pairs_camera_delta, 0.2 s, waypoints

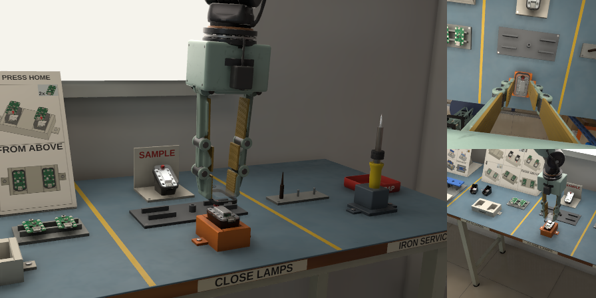R -7 58 901, -7 97 21, 89 -4 45, 41. Camera 350, 4 -98 -21

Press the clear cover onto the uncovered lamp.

position x=+7 y=+7 z=-7 rotation rx=-0.2 ry=-0.1 rz=-1.5 grip=-9
